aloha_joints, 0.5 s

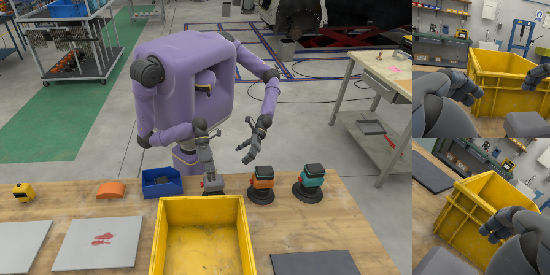R joints -2 13 -23 129 149 95 -119, 385 -247 1048, 20 -4 -98, 71 -68 17, 83, tips 17 -11 104, 26 92 107, 7 92 107. L joints 65 20 -98 82 128 -10 -8, 432 -92 1064, -37 -70 -62, -81 56 -15, 83, tips 17 11 104, 26 -92 107, 7 -92 107. Torso joints 537. Camera 908 -836 1828, -54 58 -61, 74 67 -1
[1.127, 0.340, -1.709, 1.427, 2.235, -0.173, -0.134, 1.00, 0.017, 0.011, 0.104, 0.026, -0.092, 0.107, 0.007, -0.092, 0.107, -0.044, 0.220, -0.393, 2.251, 2.608, 1.657, -2.074, 1.00, 0.017, -0.011, 0.104, 0.026, 0.092, 0.107, 0.007, 0.092, 0.107, 0.537]

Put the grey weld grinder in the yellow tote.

[1.127, 0.340, -1.709, 1.426, 2.235, -0.173, -0.135, 1.00, 0.017, 0.012, 0.104, 0.026, -0.093, 0.107, 0.007, -0.092, 0.107, -0.076, 0.229, -0.404, 2.155, 2.605, 1.539, -2.004, 1.00, 0.017, -0.012, 0.104, 0.026, 0.092, 0.107, 0.007, 0.092, 0.107, 0.537]
